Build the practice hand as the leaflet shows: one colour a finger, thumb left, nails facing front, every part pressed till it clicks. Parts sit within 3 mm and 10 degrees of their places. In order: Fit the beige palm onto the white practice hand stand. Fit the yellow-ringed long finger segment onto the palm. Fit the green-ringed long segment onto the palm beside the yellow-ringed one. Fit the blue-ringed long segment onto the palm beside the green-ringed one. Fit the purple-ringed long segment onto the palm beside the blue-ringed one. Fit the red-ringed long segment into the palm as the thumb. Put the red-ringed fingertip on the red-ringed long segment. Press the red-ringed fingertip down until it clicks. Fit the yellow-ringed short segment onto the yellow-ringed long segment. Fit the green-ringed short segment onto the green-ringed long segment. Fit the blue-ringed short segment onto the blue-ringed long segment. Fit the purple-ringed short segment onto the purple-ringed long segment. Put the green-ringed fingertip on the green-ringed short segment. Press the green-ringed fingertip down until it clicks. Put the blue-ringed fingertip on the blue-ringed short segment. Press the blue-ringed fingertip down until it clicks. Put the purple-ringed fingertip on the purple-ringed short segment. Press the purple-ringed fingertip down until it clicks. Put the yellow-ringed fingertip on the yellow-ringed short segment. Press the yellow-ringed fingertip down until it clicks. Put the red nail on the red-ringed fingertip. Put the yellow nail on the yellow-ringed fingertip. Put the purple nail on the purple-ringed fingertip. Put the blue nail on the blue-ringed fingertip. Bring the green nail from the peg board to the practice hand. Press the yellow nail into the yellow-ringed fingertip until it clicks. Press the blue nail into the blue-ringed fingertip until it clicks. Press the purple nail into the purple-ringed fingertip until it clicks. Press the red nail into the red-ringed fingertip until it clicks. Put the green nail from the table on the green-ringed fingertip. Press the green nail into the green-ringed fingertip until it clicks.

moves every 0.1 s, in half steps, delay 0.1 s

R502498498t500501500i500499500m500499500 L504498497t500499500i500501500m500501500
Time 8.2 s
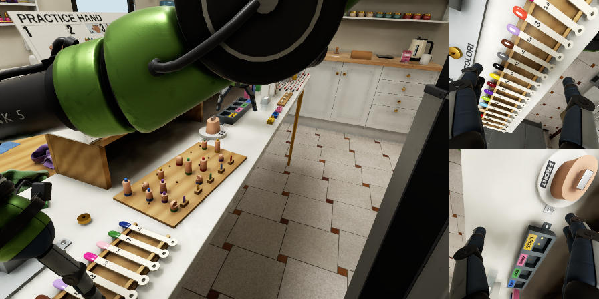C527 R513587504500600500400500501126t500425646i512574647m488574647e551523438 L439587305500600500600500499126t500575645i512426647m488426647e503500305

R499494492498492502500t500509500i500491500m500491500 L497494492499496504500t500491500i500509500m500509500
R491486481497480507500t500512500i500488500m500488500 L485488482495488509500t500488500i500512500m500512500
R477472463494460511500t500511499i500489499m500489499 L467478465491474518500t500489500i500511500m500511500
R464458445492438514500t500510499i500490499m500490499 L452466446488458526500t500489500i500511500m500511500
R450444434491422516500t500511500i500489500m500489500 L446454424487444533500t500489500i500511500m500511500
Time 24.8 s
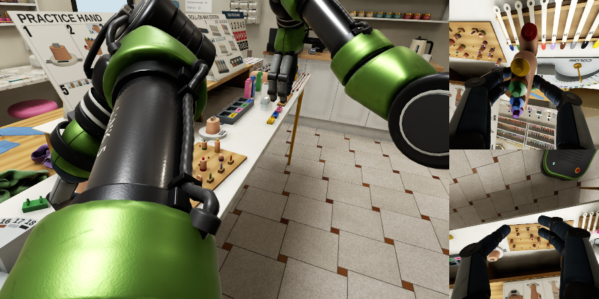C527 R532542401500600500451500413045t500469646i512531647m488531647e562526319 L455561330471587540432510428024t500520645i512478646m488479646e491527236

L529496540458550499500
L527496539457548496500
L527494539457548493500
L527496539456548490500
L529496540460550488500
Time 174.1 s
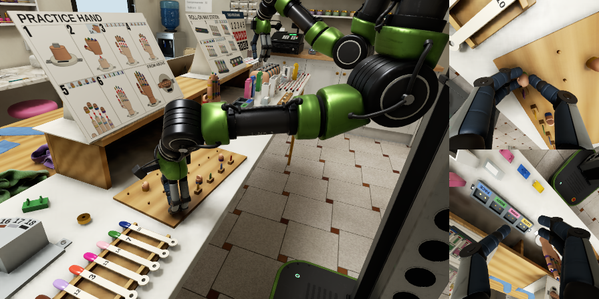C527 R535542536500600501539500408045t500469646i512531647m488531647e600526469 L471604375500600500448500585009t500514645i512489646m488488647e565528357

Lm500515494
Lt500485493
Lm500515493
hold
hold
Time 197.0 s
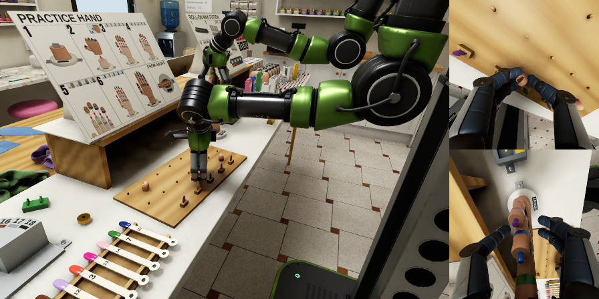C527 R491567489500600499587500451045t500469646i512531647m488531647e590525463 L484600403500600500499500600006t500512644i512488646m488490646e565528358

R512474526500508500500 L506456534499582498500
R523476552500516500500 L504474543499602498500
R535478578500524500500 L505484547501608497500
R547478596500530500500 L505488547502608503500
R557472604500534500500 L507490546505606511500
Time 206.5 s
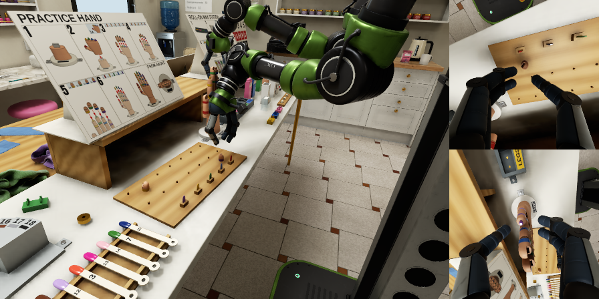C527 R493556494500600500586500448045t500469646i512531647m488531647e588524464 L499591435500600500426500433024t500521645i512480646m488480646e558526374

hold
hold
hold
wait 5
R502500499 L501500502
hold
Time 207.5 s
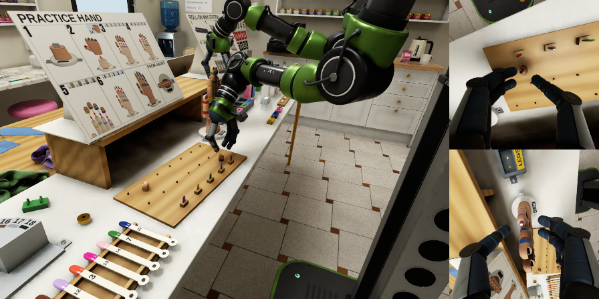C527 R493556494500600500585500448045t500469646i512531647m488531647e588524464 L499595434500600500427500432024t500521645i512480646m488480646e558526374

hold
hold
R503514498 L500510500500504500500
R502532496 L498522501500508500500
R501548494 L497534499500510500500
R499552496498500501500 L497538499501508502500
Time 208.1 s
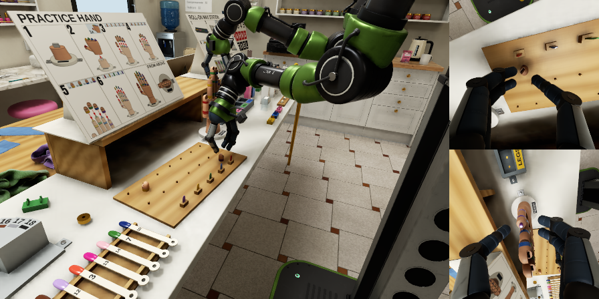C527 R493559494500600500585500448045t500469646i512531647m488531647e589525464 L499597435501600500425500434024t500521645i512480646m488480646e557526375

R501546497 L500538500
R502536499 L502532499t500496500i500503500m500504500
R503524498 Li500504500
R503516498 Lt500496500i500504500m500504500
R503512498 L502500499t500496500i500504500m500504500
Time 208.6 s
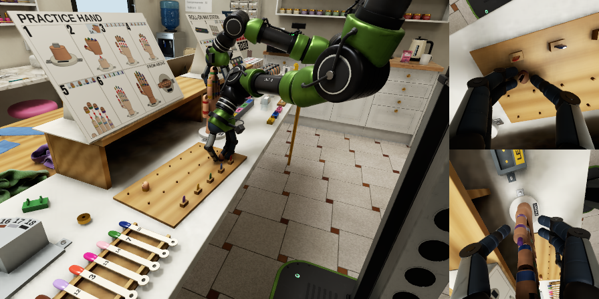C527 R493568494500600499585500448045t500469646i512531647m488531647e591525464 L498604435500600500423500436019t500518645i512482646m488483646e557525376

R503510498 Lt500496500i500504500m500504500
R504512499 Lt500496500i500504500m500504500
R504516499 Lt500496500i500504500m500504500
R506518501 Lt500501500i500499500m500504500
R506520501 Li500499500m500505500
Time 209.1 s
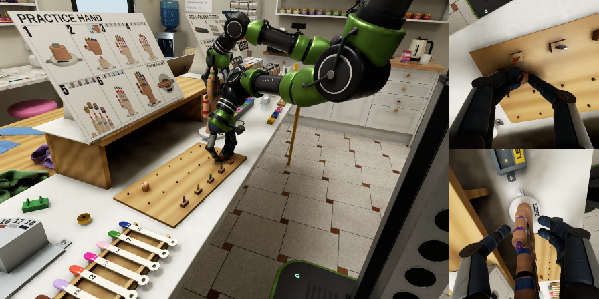C527 R493569494499600499585500448045t500469646i512531647m488531647e591525464 L498604435500600500423500436009t500514646i512486647m488488646e557525376

R504516499502500499500 Lm500505500
Lm500505500
R505512497 Lt500496499i500503499m500502499
Lt500490496i500508497m500505497
Lt500491497
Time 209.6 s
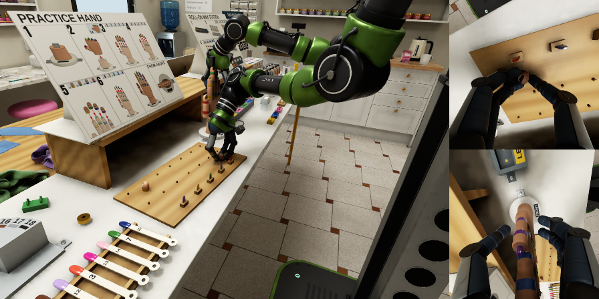C527 R493570494499600499585501448045t500469646i512531647m488531647e591525464 L498604435500600500423500436007t500514645i512486647m488494646e557525376

L502498499t500491496i500510496m500505497
R503506498 L502486499t500490496i500512496m500505498
R503498498 L500470500
R503490498 L500448500500502500500t500490496i500513495
R503482501 L501426504500504500500t500490496i500515494
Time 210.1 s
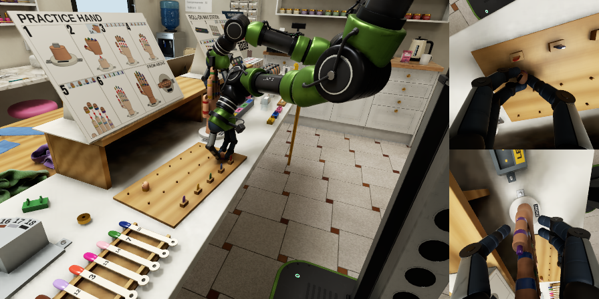C527 R493570494500600499585500448045t500469646i512531647m488531647e591525464 L498601435500600500423500436001t500510644i512485647m488499644e557526375

R507476510500504500500 L499406517500512500500i500516494m500501500
R513472527500510500500 L500390533500522500500t500488495i500517493m500502500
R529470558500522500500 L498384547500530500500t500487494i500519492m500504499
R544468584502530499500 L498382554497534499500m500504498
R560462597502536499500 L497382557497534499500i500520491
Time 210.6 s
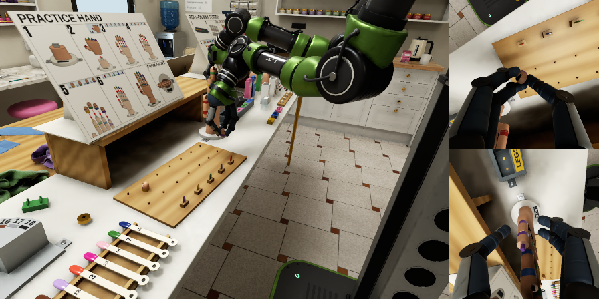C527 R496564501500600499581500441045t500469646i512531647m488531647e592525465 L498579441500600501415500447000t500509644i512485647m488500644e557525377

R576456596500538500500 L497382557498534501500t500487494m500502499
R588450586500536500500 L498382554500534500500
R599444576502534499500 L498384554500536500500
R603442568502534499500 L497386560500536500500
R602442567502532499500 L497394567500534500500
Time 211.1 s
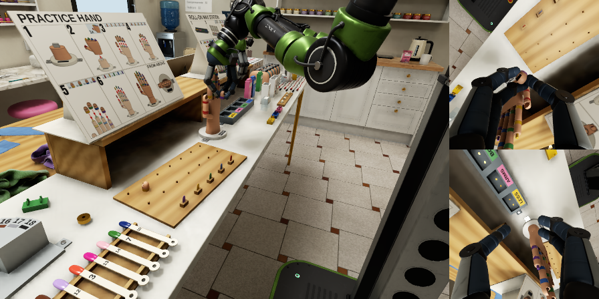C527 R511556519499600499564500423045t500469646i512531647m488531647e596526467 L497556453500600499405500469000t500509644i512485647m488501643e554523385

R597444563502532499500 L494414585500530500500i500521490m500501500
R589450558502528499500 L494440603499528498500
R571460546501522497500 L492468618500522500500
R550472532499516498500 L491488624500518500500
R527484516 L493498623501514502500
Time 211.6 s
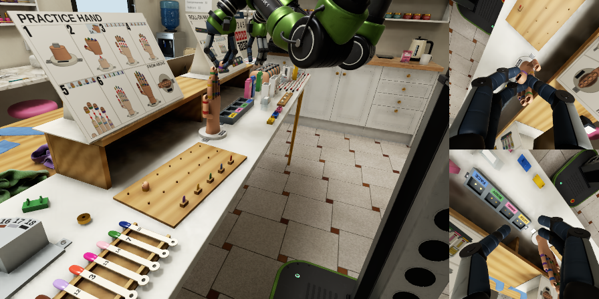C527 R533544534499600500544500410045t500469646i512531647m488531647e600526469 L495539476500600498400500493000t500509644i512485647m488501644e547511406

L493504615502512499500
R503496498 L495510590503510501500
R501496497502500499500 L498520562
L498534530503504501500i500522490m500500501
L499544510
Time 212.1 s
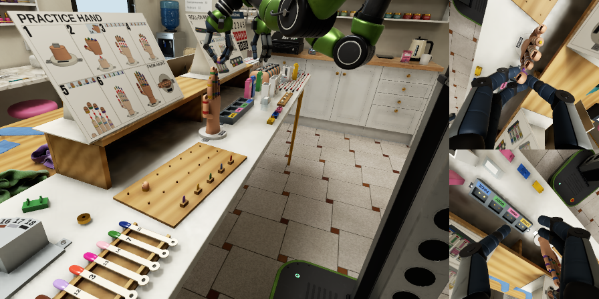C527 R535542536500600500542500409045t500469646i512531647m488531647e600526469 L494541497500600498400500501000t500509644i512485647m488500644e544500419

L500544500
L502540496
L502528496
L502518496
L501508497
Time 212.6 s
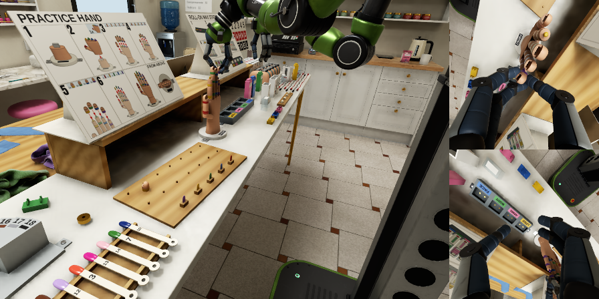C527 R535542536500600500542500409045t500469646i512531647m488531647e600526469 L494550498500600499400500502000t500509644i512485647m488500645e544501418

hold
hold
Li500523489
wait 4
L501498494
hold
hold
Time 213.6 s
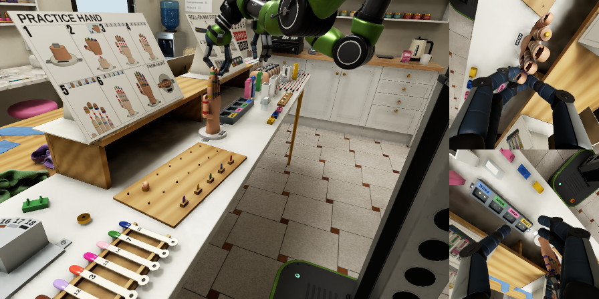C527 R535542536500600500542500409045t500469646i512531647m488531647e600526469 L494551498500600499400500502000t500509644i512485647m488500645e544501418

hold
hold
Lt500488495i500524488m500499500
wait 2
L501498497499498498500
L501500497498496494500
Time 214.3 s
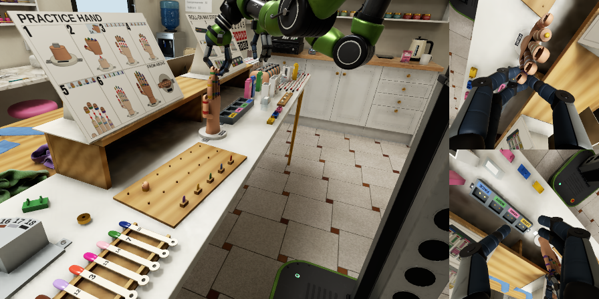C527 R535542536500600500542500409045t500469646i512531647m488531647e600526469 L493551498500600499400500502000t500510644i512486647m488500644e544501418

L496500498496492486500
L494502499494488480500
L494504499494486480500m500498501
L496502498493488483500
L498502497495492489500
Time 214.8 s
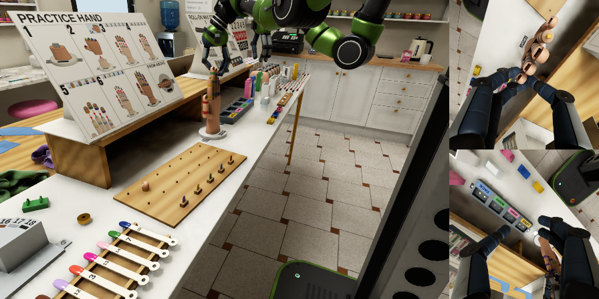C527 R535542536500600500542500409045t500469646i512531647m488531647e600526469 L493552498512599495401511494000t500510644i512486647m488500644e539494423

R502498496 L499504496
L502508496
L502508496
L502508496
L501510494
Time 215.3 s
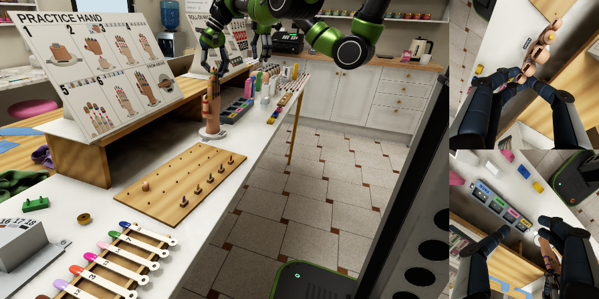C527 R535542536500600500542500409045t500469646i512531647m488531647e600526469 L493553498515599494401515491000t500509644i512486647m488500644e538492424

L501512494
L501514494
L501512494
Li500520490
hold
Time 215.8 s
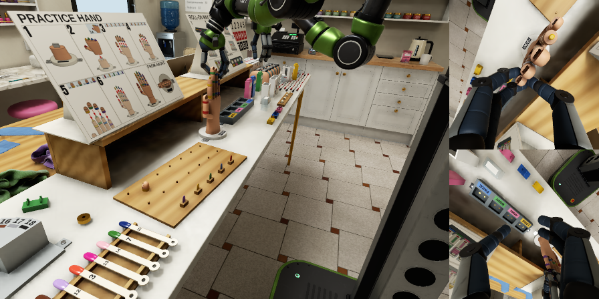C527 R535542536500600500542500409045t500469646i512531647m488531647e600526469 L492555498515599494401515491000t500509644i512488645m488500645e538492424

L502506496
hold
hold
L504506495498500511500
L506506494494500521500
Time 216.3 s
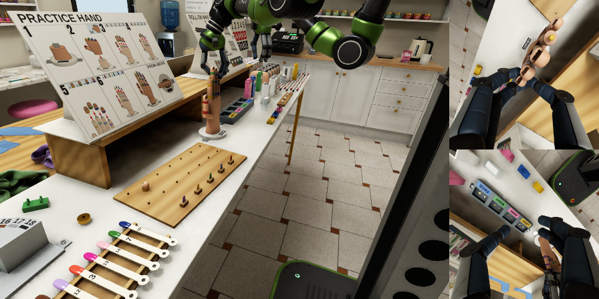C527 R535542536500600500542500409045t500469646i512531647m488531647e600526469 L492555497515599494401515491000t500509644i512488645m488499645e538492424

L507506496493500526500
L506506494494500521500
L506506494497500514500
hold
Li500520490
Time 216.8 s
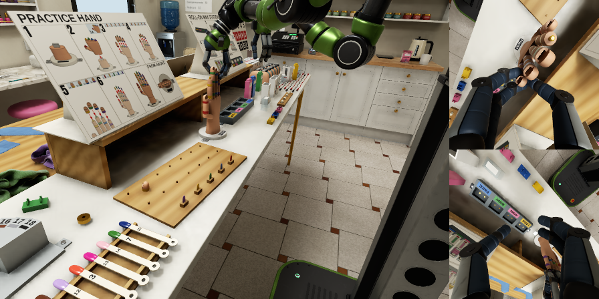C527 R535542536500600500542500409045t500469646i512531647m488531647e600526469 L493555497500600491400500491000t500509644i512488645m488500644e542495424

hold
hold
Lt500494498i500510496
L502502496t500499500i500500501m500500501
Lt500501500i500499500m500498500
L502500496t500503500i500498500m500496500
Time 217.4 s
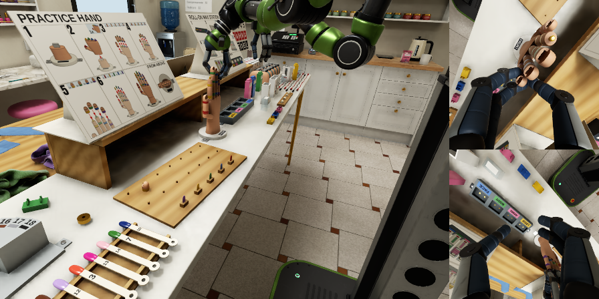C527 R535542536500600500542500409045t500469646i512531647m488531647e600526469 L493555498500600491400499491000t500510644i512486646m488500645e542495424

Lt500504499i500497499m500495500
L502496496t500506500i500494500m500487502
L502482496t500505501i500493501m500481503
L502464496t500504501i500493501m500479503
L502444496500500500500t500503501i500499501m500484502
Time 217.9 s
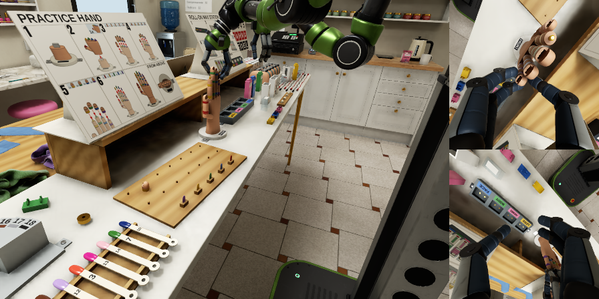C527 R535542536500600500542500409045t500469646i512531647m488531647e600526469 L493554498500600490400500491017t500517644i512479646m488486646e542495424

R501498494 L500434493i500503501m500496501
R489504488500496500500 L495438482500496500500i500505500m500503500
R474512479500492500500 L486450464500492500500i500503500m500505500
R452522464500484500500 L475472433500484500500
R436530451500480500500 L463492405501478502500m500502500
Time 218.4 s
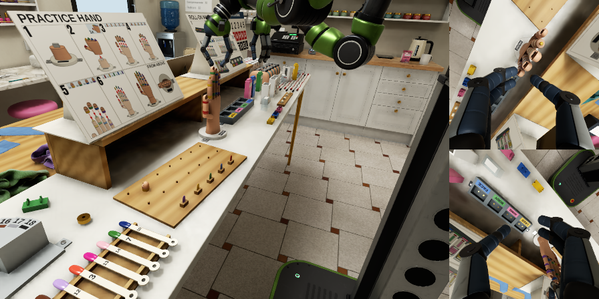C527 R532544534500600500544500410045t500469646i512531647m488531647e600526469 L491542494501600491401499488021t500519645i512482647m488481647e542498421

R421538439500474500500 L455506386499474503500
R413542433501472502500 L453514378499470503500t500503500i500498500m500498500
R409544431501470502500 L454522380499464503500
R410544433501470502500 L453534382502456503500
R412542429498468501500 L456546387502448503500
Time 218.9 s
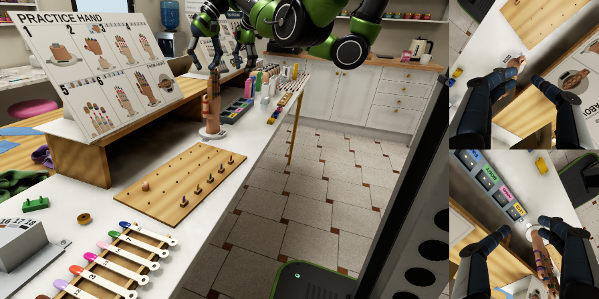C527 R514553521500600500561500421045t500469646i512531647m488531647e596526467 L481544470501600492406498466024t500521645i512480647m488480647e540509406

R417540425498468501500 L459554391501442504500
R430532419498466501500 L458560393501438504500
R446520418499466503500 L458562393502438506500
R464510431499470503500 L458564393503438505500
R478506449501478502500 L461564394504436507500
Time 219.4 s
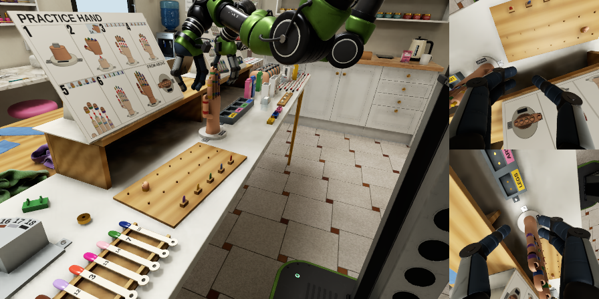C527 R499560506500600500578500437045t500469646i512531647m488531647e591525466 L472555449501600494427496432025t500522645i512480647m488480647e538513397

R491502472 L461564394508436509500
L462564396511436512500
L461564394511438512500
R502498499 L461564394509438511500
L461564394509438506500
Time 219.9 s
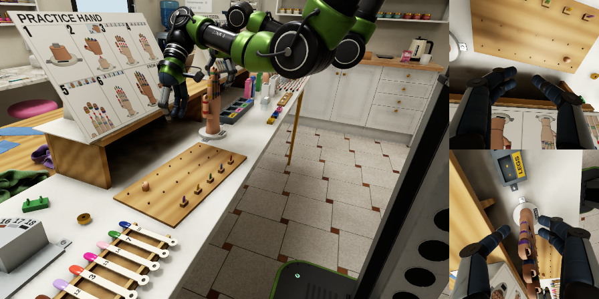C527 R496561500500600501583500445045t500469646i512531647m488531647e591525465 L463570426496600500468499405025t500522645i512480647m488480647e536518385

L460564397507436503500
L459564395502436496500
L460562400500438493500
L462560410499446488500
L470558426499454488500
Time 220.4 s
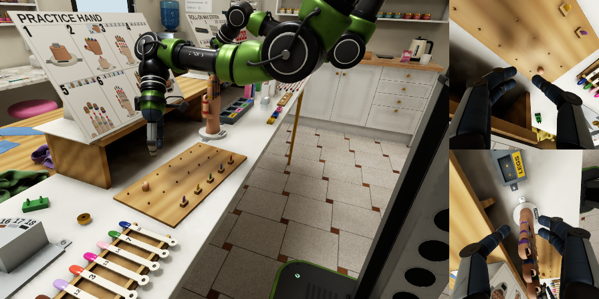C527 R496561500500600500583500445045t500469646i512531647m488531647e591525465 L454584403495600501516502401025t500522645i512480647m488480647e529517378

L482550452499470491500
L493540476
L500524493
hold
hold
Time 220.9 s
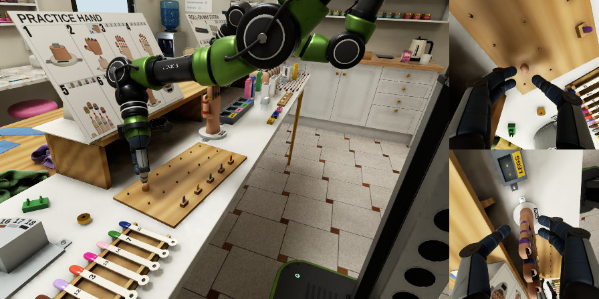C527 R496561500500600500583500445045t500469646i512531647m488531647e591525465 L449595393501600500537500407025t500522645i512480647m488480647e518511378

hold
hold
hold
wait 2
L504498499
L506498501
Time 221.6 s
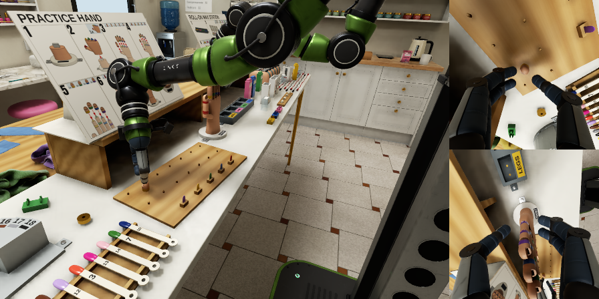C527 R496561500500600500583500445045t500469646i512531647m488531647e591525465 L449596393500600500537500407025t500522645i512480647m488480647e519511378

hold
hold
hold
R501516497 L503504498500494500500
R501532497 L503512498500488500500
R501548497 L505524497500484500500
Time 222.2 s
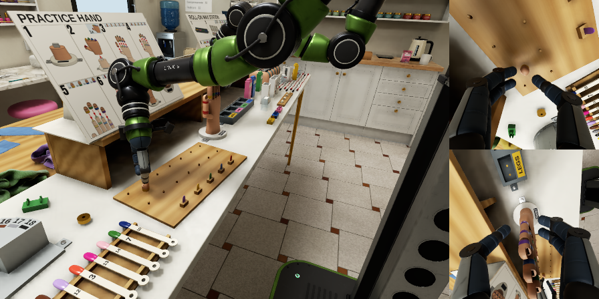C527 R496562499500600500583500445045t500469646i512531647m488531647e591525465 L450596393501600500538500408025t500522645i512480647m488480647e518510378

R499550498498498501500 L506534498498484501500
R499544498 L504538499500488500500
R502534499 L504534499t500497500i500504500m500505500
R504526499500500500500 L502520499t500496500i500505500
R504518499 Lt500496500i500505500m500505500
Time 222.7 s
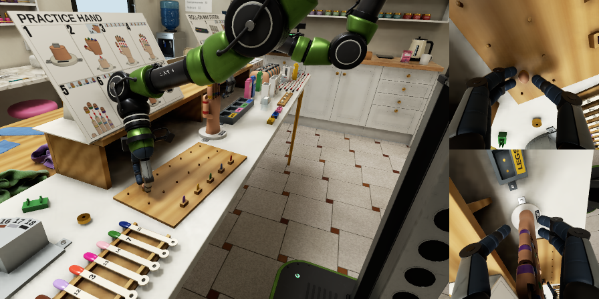C527 R495571499500600500584500445045t500469646i512531647m488531647e592525464 L450603393501600500546500411024t500521645i512480647m488480647e513506380

R504512499 Lt500496500i500505500m500505500
R503510498 Lt500496500i500505500m500505500
R504512499 Lt500496500i500505500m500505500
R504514499 Lt500496500i500505500m500506500
R504518499 Lt500498499i500503499m500503499
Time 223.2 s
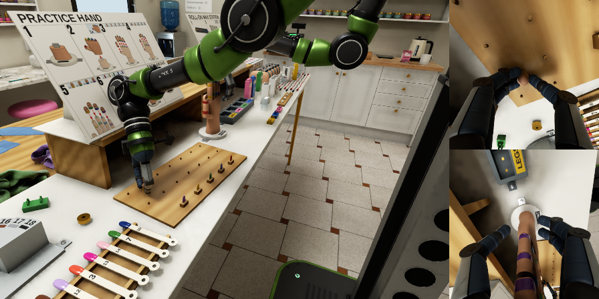C527 R495574499499600500584500445045t500469646i512531647m488531647e593525464 L450604393500600500546500411011t500515645i512488647m488487647e511505380

R504520499 L503500501t500491496i500507497m500507497
Lt500484492i500512494m500512494
Lt500483492i500513494m500513494
Li500513494
hold
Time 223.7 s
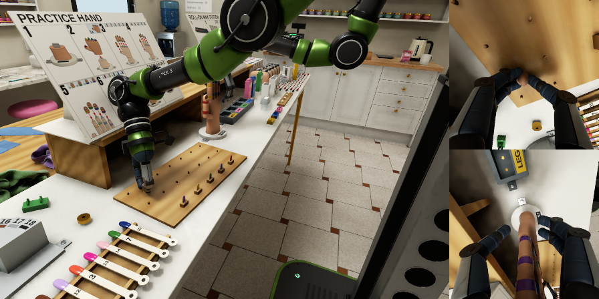C527 R495575499499600500584501445045t500469646i512531647m488531647e593525464 L450604393501600500546500411006t500513644i512489646m488490646e511505380

hold
R504504499 L502482499
R504496499 L502466499498502501500
R504490499 L502448499498514501500
R503482501 L502442496500530500500
R507474510500506500500 L504454492500556500500
